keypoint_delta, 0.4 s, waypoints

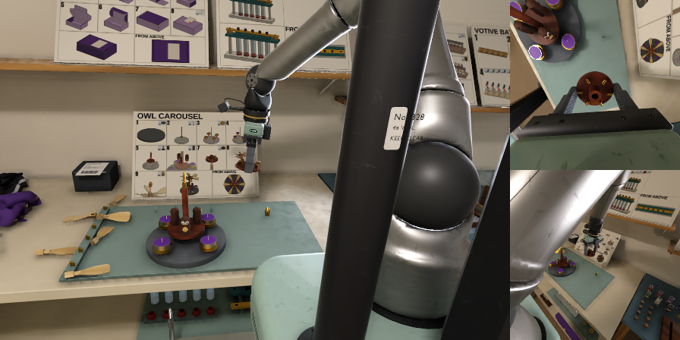R -3 307 832, -9 100 -1, 4 1 100, 68. Camera 1295, 1 36 93, 100 -4 0

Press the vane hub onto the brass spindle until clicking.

R364458411505501509527499497
